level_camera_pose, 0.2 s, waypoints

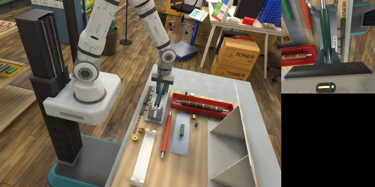R 153 621 792, 1 100 0, -97 1 25, 24. Base. Camera 733, 5 63 78, 100 -7 0
R538655448501600500403501525024 B500500500

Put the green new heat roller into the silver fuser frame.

R538656448501600500403501525000
